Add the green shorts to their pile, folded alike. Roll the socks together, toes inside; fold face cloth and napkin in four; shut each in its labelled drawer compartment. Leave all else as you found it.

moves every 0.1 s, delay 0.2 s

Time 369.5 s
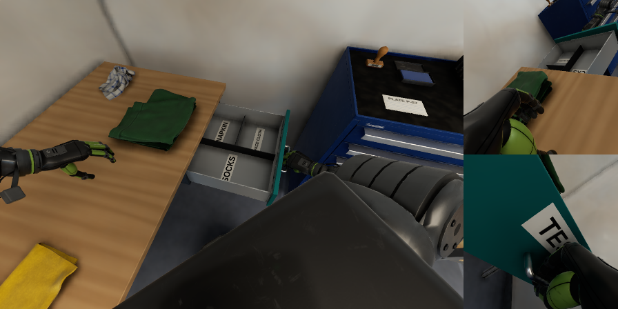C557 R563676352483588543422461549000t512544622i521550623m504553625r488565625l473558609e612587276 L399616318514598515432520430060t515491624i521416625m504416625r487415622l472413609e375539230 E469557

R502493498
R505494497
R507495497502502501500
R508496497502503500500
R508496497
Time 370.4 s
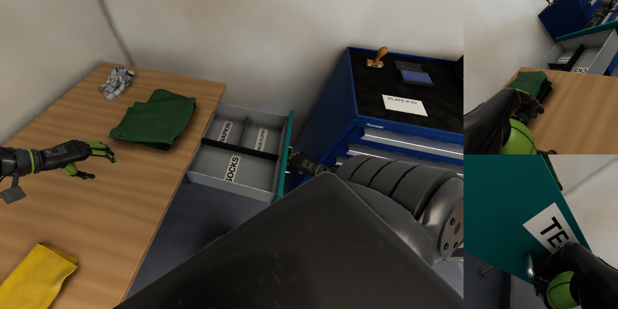C557 R568677351483588545423460549000t512544622i521550623m504553625r488564625l473558609e613586274 L399616318514598515432520430060t515491624i521416625m504416625r487415622l472413609e375539230 E469557

hold
R505496497501502500500
R509496496501503500500
R511496496
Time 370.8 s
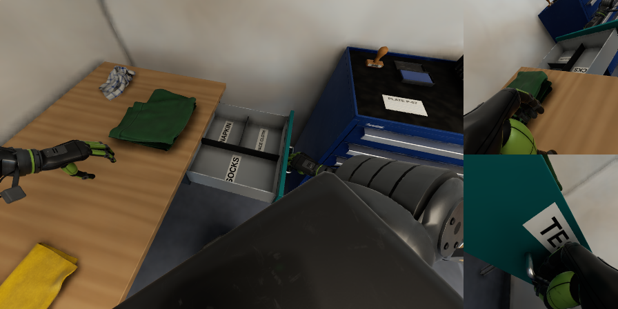C557 R568677350483588545423460549000t512544622i521550623m504553625r488565625l473558609e613586274 L399616318514598515432520430060t515491624i521416625m504416625r487415622l472413609e375539230 E469557

R510496496
hold
R502496498500502500500
hold
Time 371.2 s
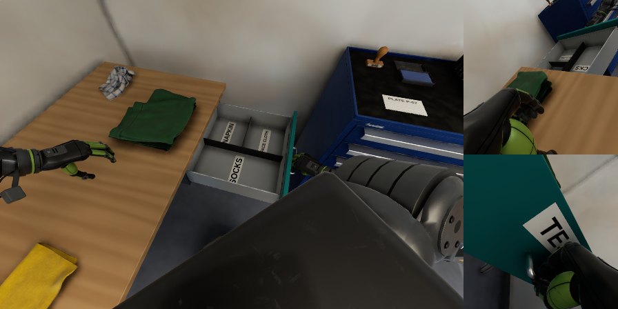C557 R572677349484588545423460550000t512544622i521550623m504552624r488565625l473558609e613585273 L399616318514598515432520430060t515491624i521416625m504416625r487415622l472413609e375539230 E469557

hold
R504496497501502500500
R508496496501503500500
R510496496
R509496496
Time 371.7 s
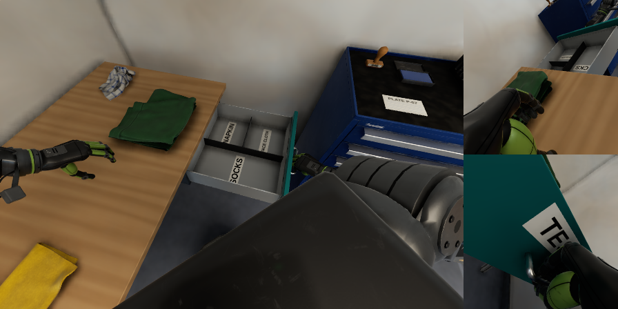C557 R572677349484588545424460551000t512544622i521550623m504552625r488565625l473558609e614585273 L399616318514598515432520430060t515491624i521416625m504416625r487415622l472413609e375539230 E469557

R506496497
hold
Rr500486495
hold
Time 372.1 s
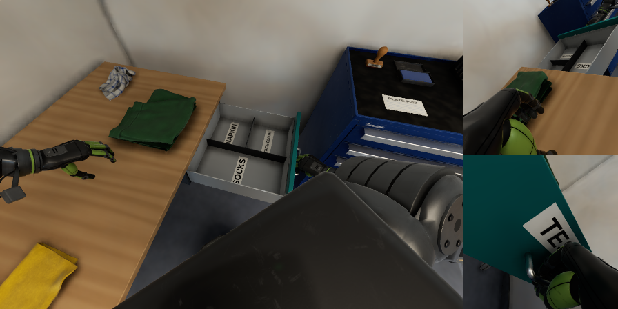C557 R576677348485588545424460552000t512544622i521550623m504552625r488565625l473558609e614584272 L399616318514598515432520430060t515491624i521416625m504416625r487415622l472413609e375539230 E469557

R502496498
R505496497501503500500l500499500
R508496497
R511496496
R514496495501504499500
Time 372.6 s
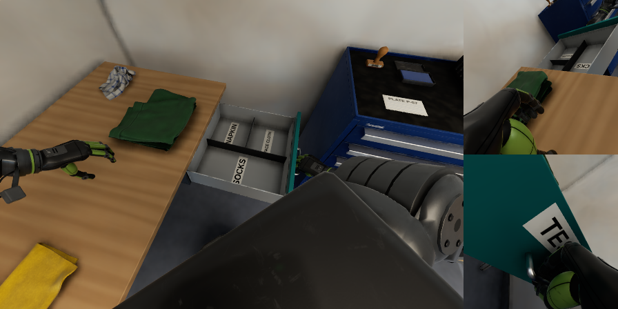C557 R576677348485588545425460552000t512545622i521550623m504553625r487567626l473557609e614584272 L399616318514598515432520430060t515491624i521416625m504416625r487415622l472413609e375539230 E469557

Rr501484494l500499500
hold
Rm501490495
Rr501482494l500499500
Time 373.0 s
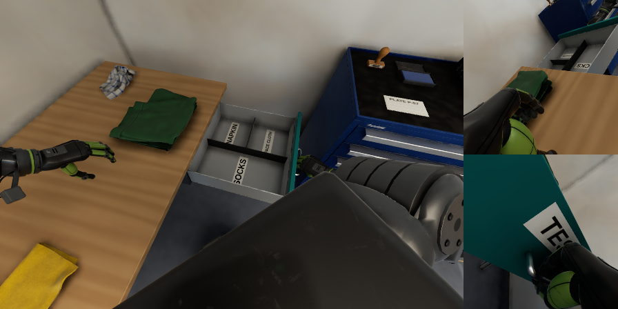C557 R578677347485588546425460552000t512547621i521552623m504556626r487570626l473556609e615584271 L399616318514598515432521430060t515491624i521416625m504416625r487415622l472413609e376539229 E469557

Rt505516493i499491497m500492497r500490498
R507496498t501505498i500497499m499497499r500495499
R503497499t500498500i500500499m499500500r499500500l500502500
R501497500t500498500i500501499m500501499r500501499l500503500
R500498500t501500500i500499500m500498499r500499499l500501500
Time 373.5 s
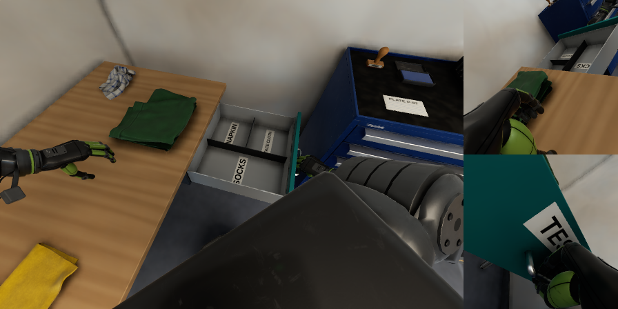C557 R578677347486588545425461553000t512547621i521553624m504558627r488572627l473555609e615584271 L399616318514598515432521430060t515491624i521416625m504416625r487415622l472413609e375539229 E469557

Rt501499500i500501500m500500499r500500499l500502500
Rt500497500i500501500m500502499r500501499l500504500
hold
Rm500502499
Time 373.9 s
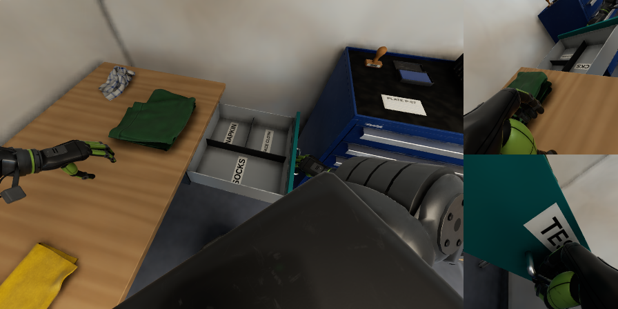C557 R577677348486588546426460554000t512545622i521554624m504559627r488574626l473557609e614585271 L399616319514598515432520430060t515491624i521416625m504416625r487415622l472413609e375539231 E469557

Rr500501500
Rt501495501i500504501m500504499r500500499l500504500
R501499499t502492502i500506501m500503498r500494498
R501499498t502491502i500506501r500491498l500504500
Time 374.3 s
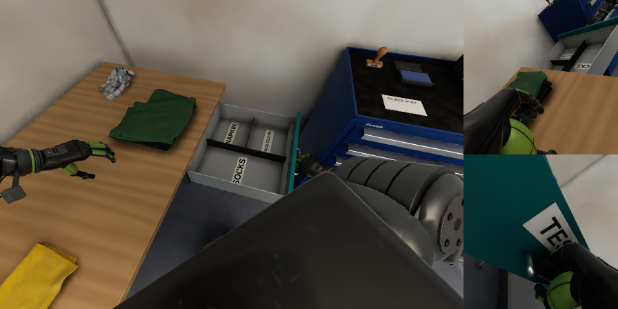C557 R577677348487588546426460554002t512542621i521555624m504563626r488576625l473561609e614585270 L399616319514598515432520430060t515491624i521416625m504416625r487415622l472413609e375540231 E469557

Rt502493502i500504501m500500499r500491498
Rt501493502i500505501m500502500l500504500
R501500498t501495501m500501501r500492497l500503500
Rt501496500i500503500r500491497
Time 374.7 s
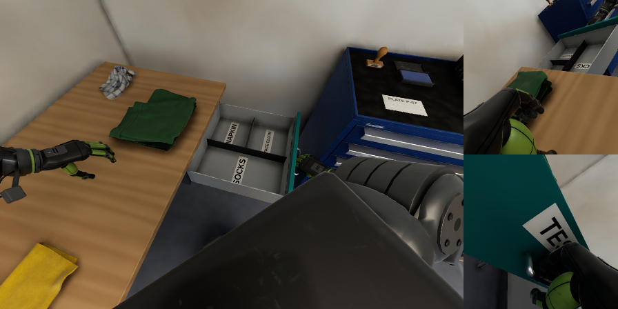C557 R577677348487587547426460554016t514532624i521562625m504565624r488573624l472566609e614585270 L399616319514598515432520430060t515491624i521416625m504416625r487415622l472413609e375539230 E469557

R502500498r500490496
R502499497t500497500i500503500m500502500r500490496l500502500
R503496495t500498500r500489496
R503492493t500498500m500504500r500489496l500502500
R504488489i500501500r501489496
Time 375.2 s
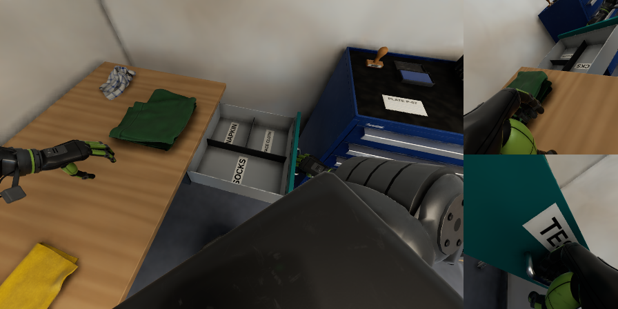C557 R577676348486587547426460554024t515527624i521566625m504566625r487572623l472569609e614585270 L399616319514598515432520430060t515491624i521416625m504416625r487415622l472413609e375539230 E469557

R504486487t500498500i500501500m500501500r501492497l500501500
R503485489t500499500r501500500l500501500
R502486492t500499500i500501500r500507503
R500489493r500508503
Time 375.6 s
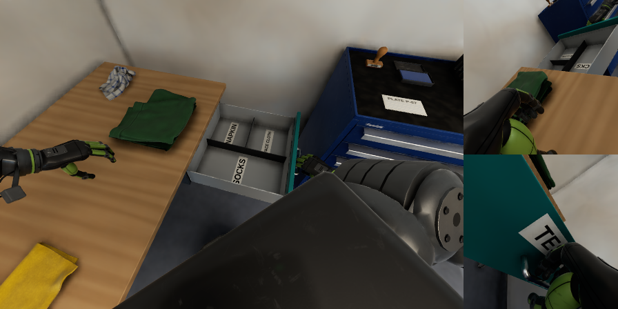C557 R578673345487588547426460554028t515526624i521568626m504570625r487562619l472571609e616581266 L399616319514598515432521430060t515491624i521416625m504416625r487415622l472413609e375539231 E469557

R500492495
hold
hold
hold
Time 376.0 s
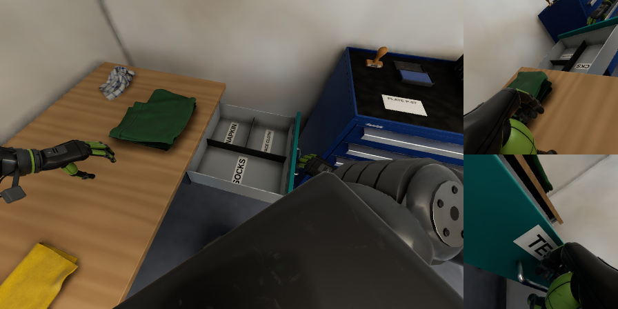C557 R579667342487588547426460554030t515524624i521569626m504569625r488569621l472571609e618576263 L399616319514598515432521430060t515491624i521416625m504416625r487415622l472413609e375539231 E469557

hold
hold
R499499499
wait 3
R500491498499499501500t500499500i500501500m500501500r500501500l500501500
R501483495498499501500t500497500i500502500m500502500r500503500l500503500
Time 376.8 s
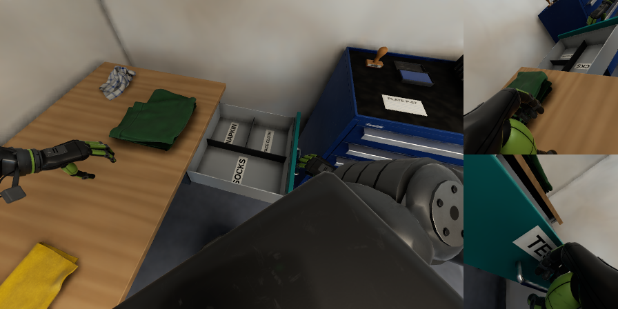C557 R579667342487587547426460554030t515524624i521569626m504569625r488569621l472571609e618576263 L399616319514598515432521430060t515491624i521416625m504416625r487415622l472413609e375539231 E469557

R501481495498499501500i500502500e505485493
R499481495498499501500e501494484
R500482495498499501500e496503474
R501482496e492509471
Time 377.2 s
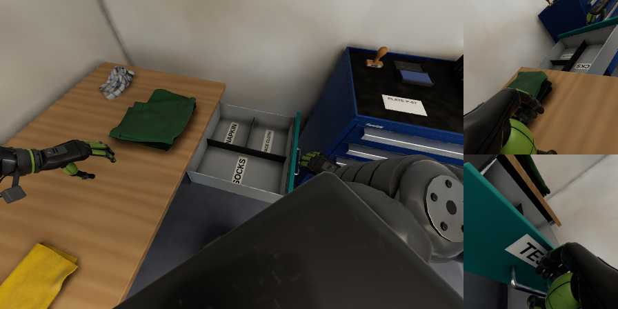C557 R579661340485589544426460554034t515522624i521571626m504571625r488572621l472574609e620571262 L399616319514598515432520430060t515491624i521416625m504416625r487415622l472413609e375539231 E469557

R501479495498499501500t500498500i500502500m500502500r500502500l500502500e490509470
R500474494497498501500e489508470
R499470493496498501500t501497500i500504500m500504500r500503500l500504500e489507472
R496466493494498501500e491504477
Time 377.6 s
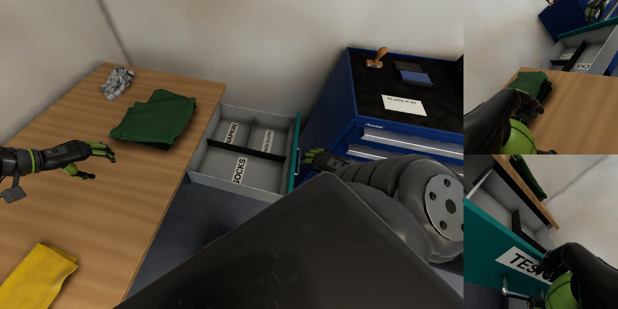C557 R579653338483589542426461554035t514521624i521572626m504572625r488573621l472575609e617574250 L399616319514598515432520430060t515491624i521416625m504416625r487415622l472413609e375540231 E469557

R492465494492498500500t500496500i500504500m500504500r500504500l500504500e493502484
R483469497491499499500t500497500e498500495
R474473502491499499500t500496500i500503500m500503500r500504500l500503500e503499506
R468477505492498499500r500502500e506499514
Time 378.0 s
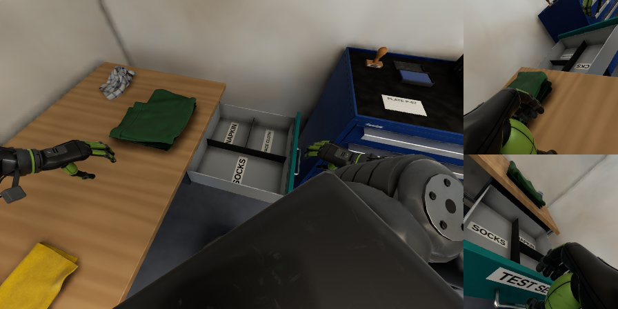C557 R576637335481593532424466555044t515518624i521576626m504577625r488577621l472579609e613575240 L399616319514598515432521430060t515491624i521416625m504416625r487415622l472413609e375540231 E469557

R465480506493498499500t500497500i500503500m500503500r500503500l500503500e506501519
R464482506494499500500e503508521
R464484506495499500500t500498500i500502500m500502500r500502500e499516522
R468486506495500500500e494523522
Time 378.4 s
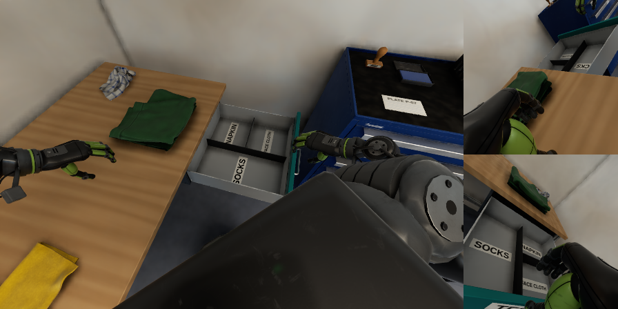C557 R564629336483596522422473556050t515515624i521579626m504579625r488580621l472582609e615575245 L399616319514598515432520430060t515491624i521416625m504416625r487415622l472413609e375540231 E469557

R473488506496500500500t500498500i500501500m500501500r500501500l500501500e491525520
R479491504497500500500e493519517
R485493502498500500500t500499500e495512513
R493496501e497506507
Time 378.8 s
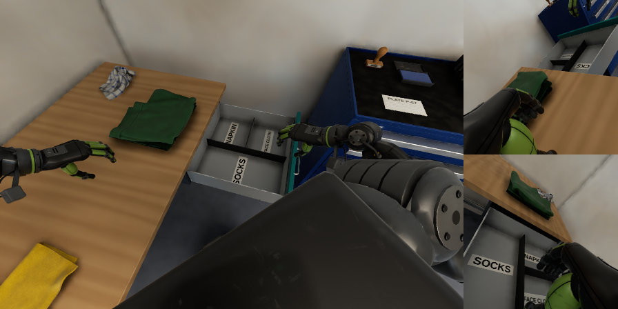C557 R549623339483598514421478557054t515512624i521581626m504581625r488582621l472584609e613584254 L399616319514598515432520430060t515491624i521416625m504416625r487415622l472413609e375539231 E469557

Re499501502
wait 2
R499499499
R498499499500499501500
R495498499500498502500
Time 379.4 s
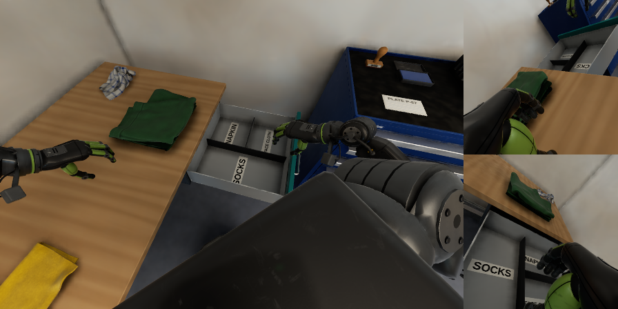C557 R546621340483598513421479558055t515512624i521581626m504581625r488582621l472584609e612587258 L399616319514598515432521430060t515491624i521416625m504416625r487415622l472413609e375539231 E469557

R492497499501497504500
R488496499501497506500
R485495498501496508500
R482493498502495510500e498504503
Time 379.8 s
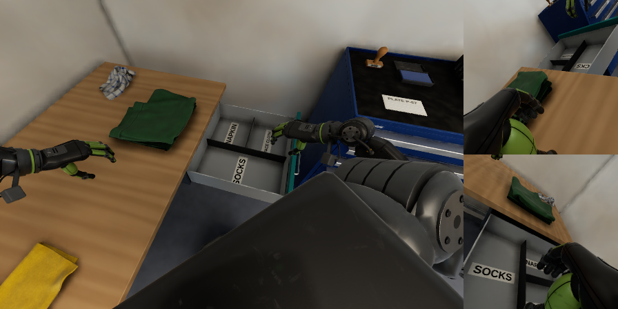C557 R544621340480597512420476555055t515512624i521581626m504581625r488582621l472584609e612587258 L399616319514598515432521430060t515491624i521416625m504416625r487415622l472413609e375539231 E469557

R480491499502495511500e499503504
R478489500503495512500e497505505
R477488500503495514500e496507504
R476486501503496516500e495508504
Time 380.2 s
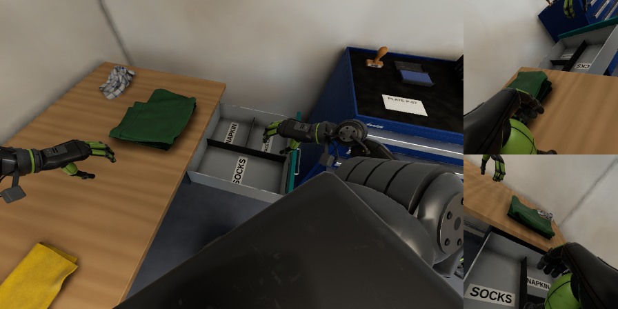C557 R536618339465593513421464549055t515512624i521581626m504581625r488582621l472584609e611589260 L399616319514598515432521430060t515491624i521416625m504416625r487415622l472413609e375539231 E469557

R476483502504497517500e494509505
R477481504504498518500e494510506
R478481506504500519500e493510507
R480480508503502519500e493510507
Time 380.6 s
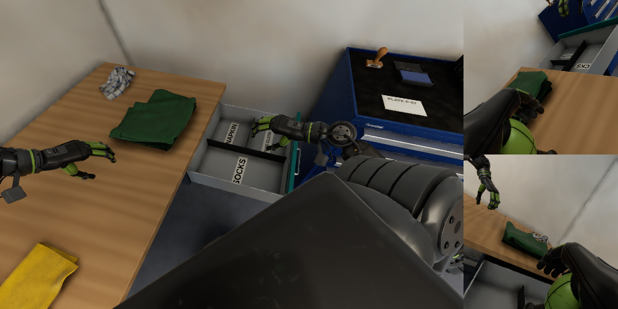C557 R524612340444582514429444542055t515512624i521581626m504582625r488582621l472584609e609593262 L399616319514598515432521430060t515491624i521416625m504416625r487415622l472413609e375540231 E469557

R482480510502503519500e492510508
R485482513501505519500e491510509
R487485516500507518500e491510509
R488489518498508516500e490510510
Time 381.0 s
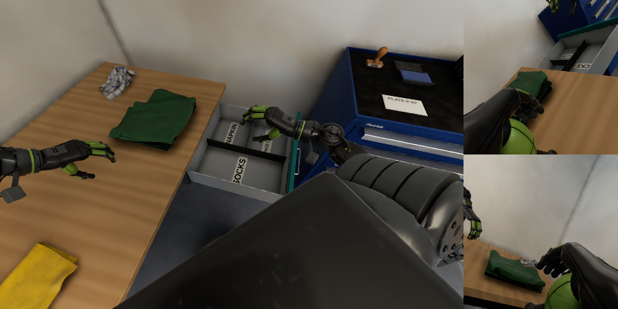C557 R514602344423561519449424541055t515512624i521581626m504582625r488582621l472584609e606597266 L399616319514598515432521430060t515491624i521416625m504416625r487415622l472413609e375539231 E469557

R490493520496509514500e490510511
R491498521493510512500e490510511
R490505521491510510500e489510511
R489512520489510507500e489509512
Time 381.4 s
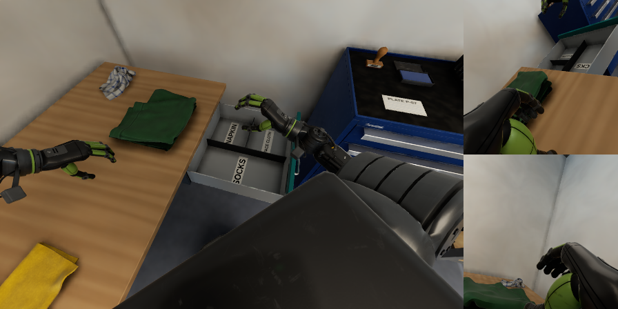C557 R508597353413542527474416548055t515512624i521581626m504582625r488582621l472584609e602601270 L399616319514598515432521430060t515491624i521416625m504416625r487415622l472413609e375540231 E469557

R487518518487509504500e489508513
R484523515486507501500e488508514
R479527512485504499500
R474530507485501495500
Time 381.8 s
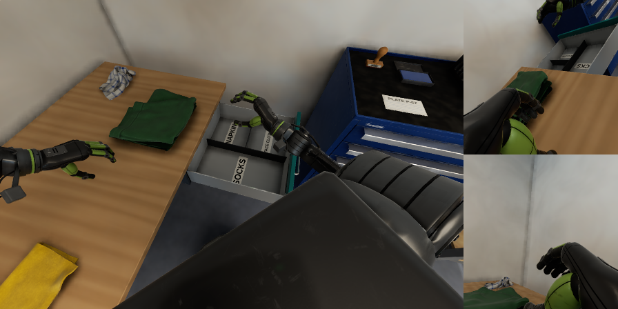C557 R504601361413537533490422562055t515512624i521581626m504582625r488582621l472584609e597605276 L399616319514598515432520430060t515491624i521416625m504416625r487415622l472413609e375539231 E469557

R467530503485498491500e483508522
R459528498486493488500e477509526
R451522492489487484500e473507533
R451510489495483483500e472503536
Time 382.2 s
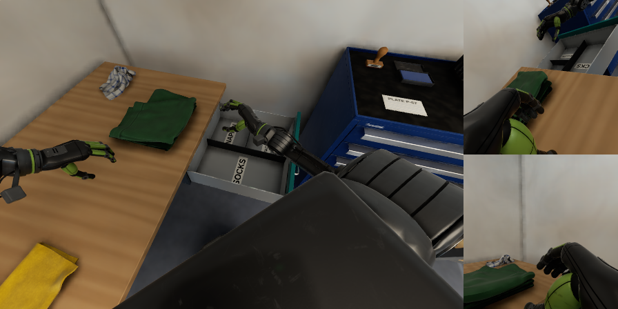C557 R494614366417548527490439578055t515512624i521581626m504582625r488582621l472584609e591609284 L399616319514598515432520430060t515491624i521416625m504416625r487415622l472413609e375539230 E469557

R456501487500481484500e473499536
R461494486503480484500e473496535
R466490485505479484500e473493534
R471487483507478485500e475490533
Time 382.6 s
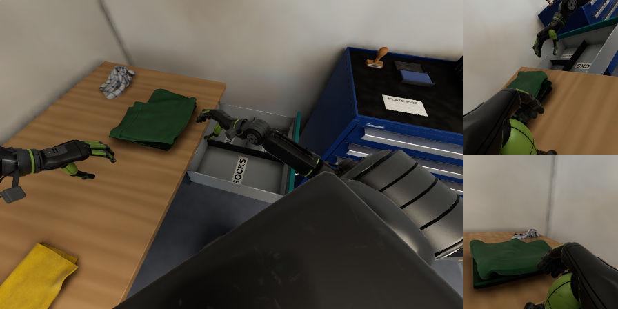C557 R471623361429571501456455578055t515512624i521581626m504582625r488582621l472584609e578610299 L399616318514598515432520430060t515491624i521416625m504416625r487415622l472413609e375539230 E469557

R476486482508477486500e476487532
R481485481508476487500e477485530
R485485481508476488500e478484527
R490485482509477489500
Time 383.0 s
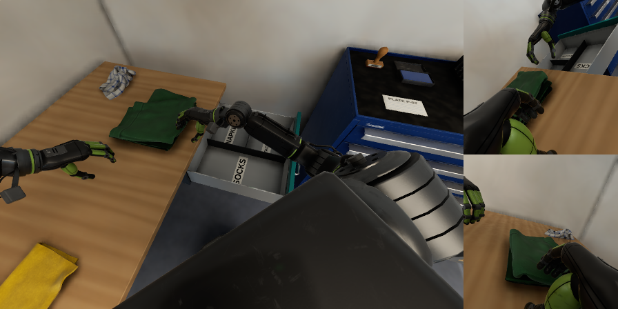C557 R458620353450586488424463553055t515512624i521581626m504582625r488582621l472584609e567606314 L399616318514598515432521430060t515491624i521416625m504416625r487415622l472413609e375539230 E469557

R494484484509478490500
R497485486508479490500
R499486487508480491500
R501486488508481492500
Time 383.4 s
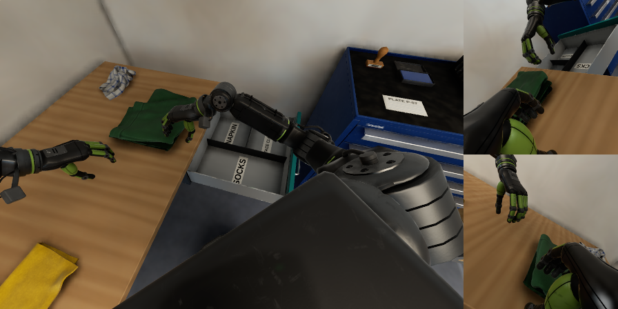C557 R454614345471595486405473518055t515512624i521581626m504582625r488582621l472584609e559599325 L399616318514598515432521430060t515491624i521416625m504416625r487415622l472413609e375539230 E469557

R503487490507483493500
R504488492506484494500
R505490493505486495500e492485511
R505490494504489496500e494486509
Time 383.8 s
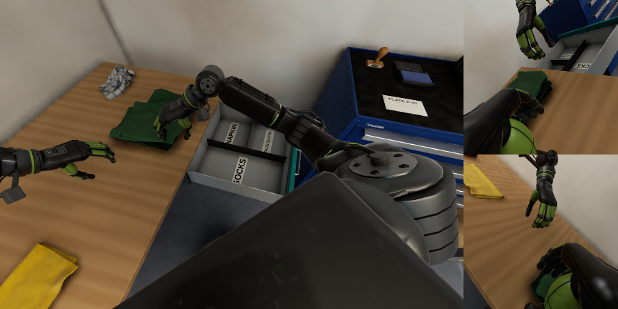C557 R455609341485599491402484490055t515512624i521581626m504582625r488582621l472584609e552591331 L399616318514598515432521430060t515491624i521416625m504416625r487415622l472413609e375539230 E469557

R505492496503491496500e494489507
R503494497502493497500
R503495498502495498500
hold
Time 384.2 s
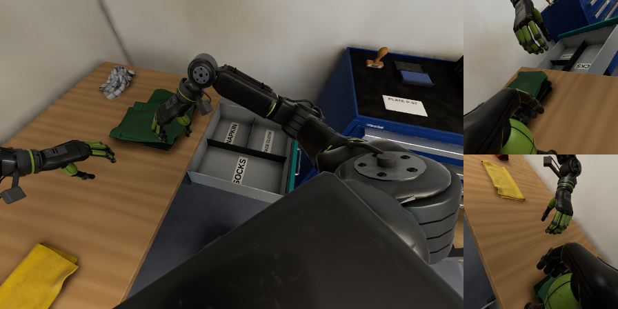C557 R457605338495600497405494468055t515512624i521581626m504582625r488582621l472584609e550586335 L399616318514598515432521430060t515491624i521416625m504416625r487415622l472413609e375539230 E469557

R502499499500499500500
R501499499
hold
hold
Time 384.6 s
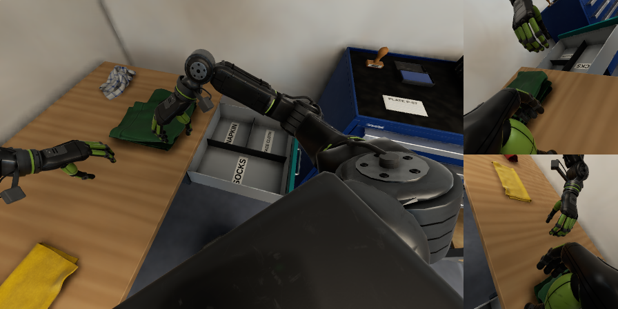C557 R458604338497600499407496464055t515512624i521581626m504582625r488582621l472584609e549585336 L399616318514598515432521430060t515491624i521416625m504416625r487415622l472413609e376539230 E469557

hold
hold
R502499499
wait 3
L501498500
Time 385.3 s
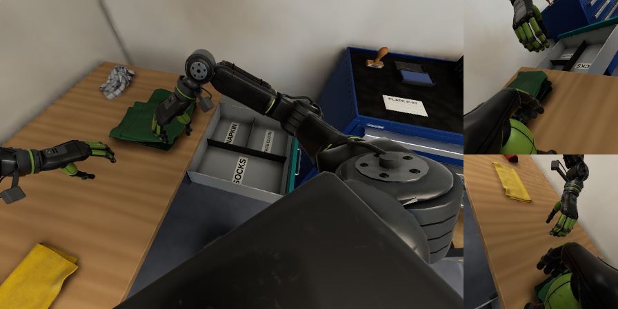C557 R458604338497600498407496463055t515512624i521581626m504582625r488582621l472584609e549585336 L399616318514598515432521430060t515491624i521416625m504416625r487415622l472413609e375539230 E469557

L503497504502499500500
L505494510505497499500
L507491517508496498500
L509486523511494497500
L510482528513491496500
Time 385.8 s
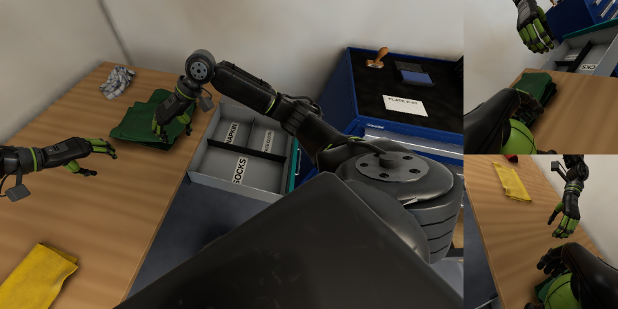C557 R458604338497600498407496463055t515512624i521581626m504582625r488582621l472584609e549585336 L400615321515597518433524429060t515491624i521416625m504416625r487415622l472413609e375540230 E469557

L508478532515488496500
L504474534516485496500
L500470533516482495500
L495469530515480494500
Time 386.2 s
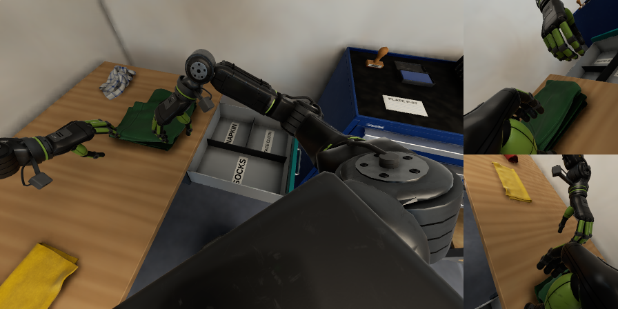C557 R458604338497600498407496463055t515512624i521581626m504582625r488582621l472584609e549585336 L404606336516590541447543427060t515491624i521416625m504416625r488415622l472413609e375544230 E469557

L488470526513478494500
L481472520510475495500e501517499
L477476512507474494500e501520496
L473484503502473494500e501521494
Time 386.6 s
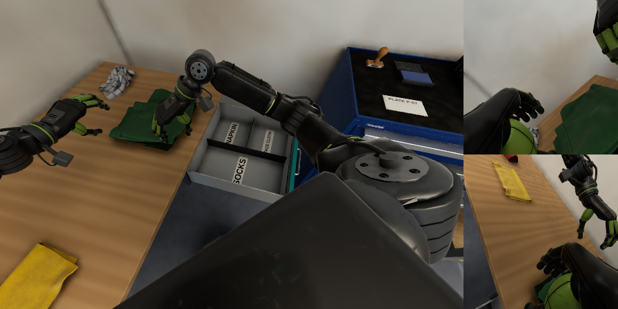C557 R458604338497600498407496463055t515512624i521581626m504582625r488582621l472584609e549585336 L399592350506578563475562426060t515491624i521416625m504416625r488415622l472413609e375551230 E469557

L470490495498474493500e502521494
L471498487494475493500e503522494
L473504480491477493500e503520494
L477510475488480493500e502516493
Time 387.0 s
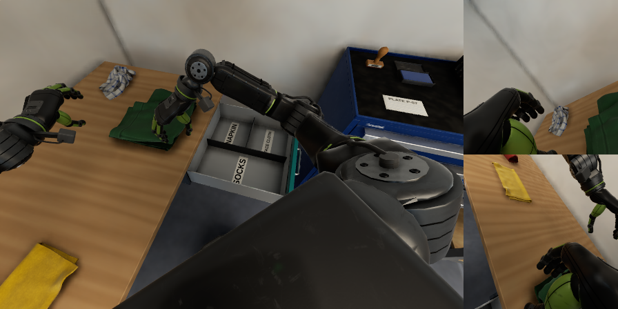C557 R458604338496600498407496463055t515512624i521581626m504582625r488582621l472584609e549585336 L386587350489578562513563423060t515491624i521416625m504416625r488415622l472413609e376559227 E469557

L482512470486483492500e502514492
L487514467484485492500e503515493
L490514466484488493500e503514493
L495514466484491493500e503512494
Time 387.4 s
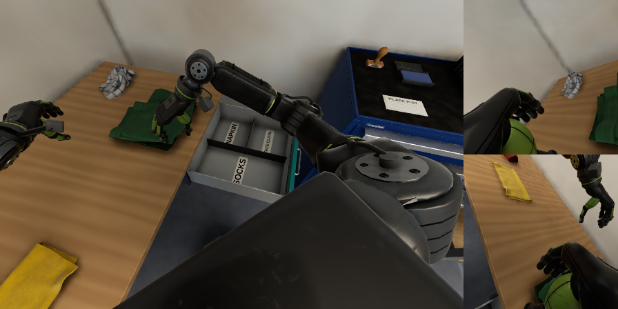C557 R458604338497600498407496463055t515512624i521581626m504582625r488582621l472584609e549585336 L376592337484590542543544421060t515491624i521416625m504416625r488415622l472413609e377567223 E469557

L498512468485493494500e502509494
L500510472487496495500e502507495
L501508476489497496500e502506496
L502505482492498497500e501503498
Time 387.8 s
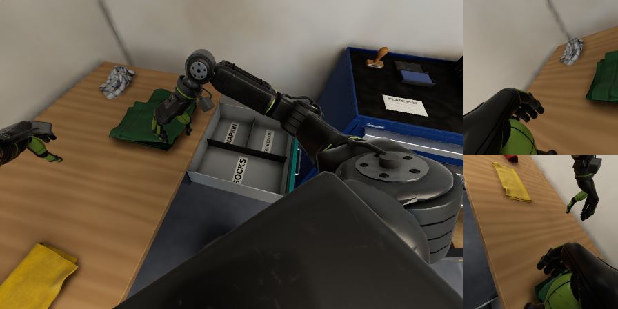C557 R458604338497600498407496463055t515512624i521581626m504582625r488582621l472584609e549585336 L374598324490597521556523420060t515491624i521416625m504416625r488415622l472413609e378572219 E469557

L502503488495499498500e501503499
L501500494497499499500
hold
hold
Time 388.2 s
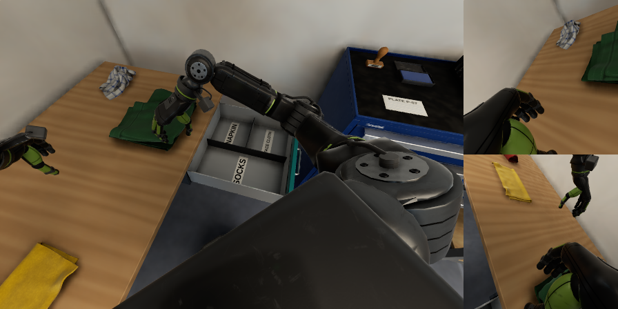C557 R458604338497600498407496463055t515512624i521581626m504582625r488582621l472584609e549585336 L374601315494600507559509420060t515491624i521416625m504416625r488415622l472413609e378574217 E469557

hold
B500501502
L501499499 B499505510
R501499499 B498512522
B498519533
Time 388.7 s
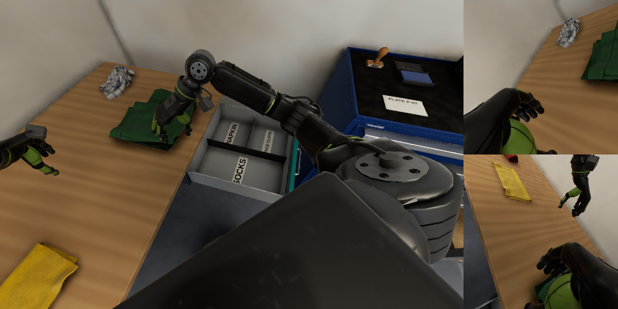C557 R458604338497600498407496463055t515512624i521581626m504582625r488582621l472584609e549585336 L374601315495600507559509420060t515491624i521416625m504416625r488415622l472413609e378574217 E469557

B497525544
B495529554
B494533562
B493537568
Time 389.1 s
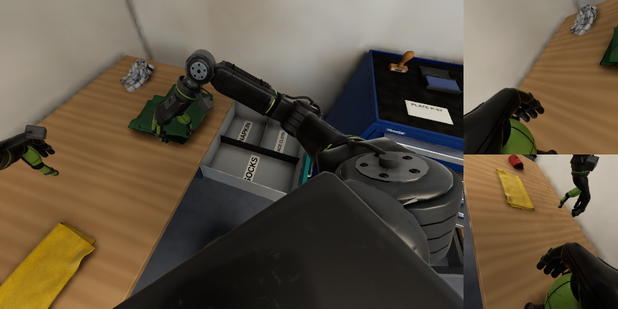C557 R457604337496600498407496463055t515512624i521581626m504582625r488582621l472584609e548585335 L374601314494600507559509420060t515491624i521416625m504416625r488415622l472413609e377574217 E469557

B493540572
B493541575
B492541577
B492541575
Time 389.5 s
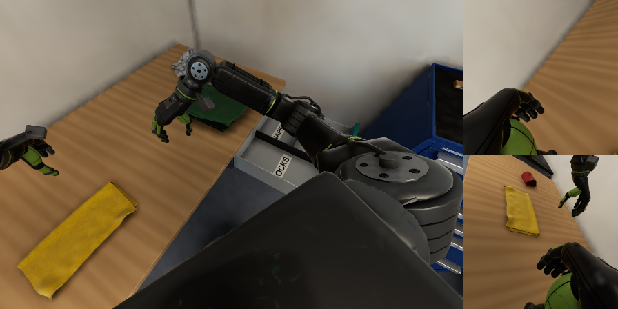C557 R458604337496600498407496463055t515512624i521581626m504582625r488582621l472584609e549585336 L374601314495600507560509420060t515491624i521416625m504416625r488415622l472413609e378574217 E469557

B493539572
B494536567
B494532560
B495528551
